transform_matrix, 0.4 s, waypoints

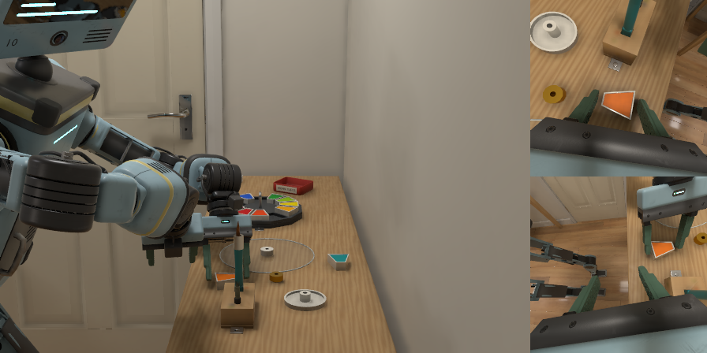R 377 -88 98, -11 63 -77, 98 19 1, 68. L 479 6 26, 8 -53 -85, -99 -16 0, 68. Base. Camera 574 -1438 621, -1 97 -26, 100 1 0
right matrix: -0.149 0.982 -0.114 0.377 0.755 0.187 0.629 -0.088 0.639 0.007 -0.769 0.098; gripper: 0.068
left matrix: 0.133 -0.988 0.082 0.479 -0.835 -0.156 -0.527 0.006 0.534 0.001 -0.846 0.026; gripper: 0.068
base: 0.000 0.000 0.000

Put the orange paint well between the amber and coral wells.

left matrix: 0.121 -0.989 0.081 0.479 -0.837 -0.146 -0.527 0.006 0.534 -0.004 -0.846 0.026; gripper: 0.039
